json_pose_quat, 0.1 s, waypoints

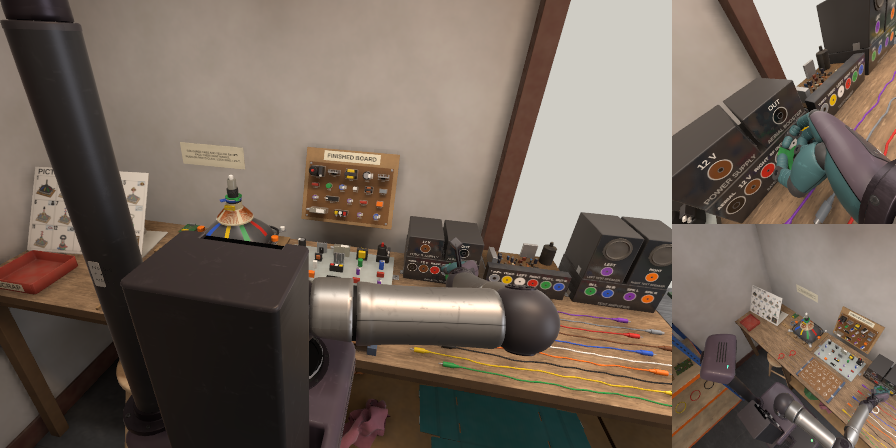R 636 -332 91, 75 44 -49, 51 -86 1, 3, tips 18 33 107, 19 57 109, 7 44 66, -10 41 59, -22 40 54. Base. Camera -335 -149 708, 87 16 -46, 20 -98 3
{"arm": {"position": [0.636, -0.332, 0.091], "rotation": [0.131, -0.833, -0.230, -0.485], "gripper": 0.003, "thumb": [0.018, 0.033, 0.107], "index": [0.019, 0.057, 0.109], "middle": [0.007, 0.044, 0.066], "ring": [-0.010, 0.041, 0.059], "little": [-0.022, 0.040, 0.054]}, "base": [0.000, 0.000, 0.000]}

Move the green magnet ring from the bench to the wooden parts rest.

{"arm": {"position": [0.618, -0.296, 0.105], "rotation": [0.128, -0.835, -0.296, -0.445], "gripper": 0.000, "thumb": [0.018, 0.035, 0.106], "index": [0.019, 0.054, 0.107], "little": [-0.021, 0.041, 0.053]}}
